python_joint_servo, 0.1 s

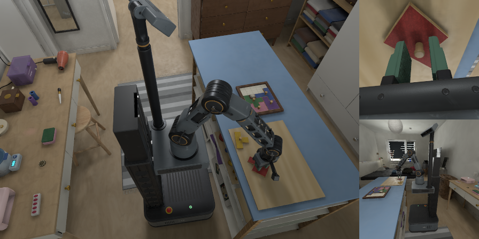R joints 26 18 118 -1 44 -127, 411 -196 47, 0 1 -100, -98 -19 0, 28. Torso joints 444. Base. Camera -7 -612 1070, 5 59 -81, 99 -13 -3
arm.servo_j([0.460, 0.320, 2.056, -0.022, 0.762, -2.209])
arm.gripper.move(0.028)
torso.move(0.444)
base.move(0.000, 0.000, 0.000)

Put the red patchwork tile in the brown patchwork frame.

arm.servo_j([0.448, 0.338, 2.079, -0.023, 0.721, -2.196])
arm.gripper.move(0.000)
base.move(0.000, 0.000, 0.001)
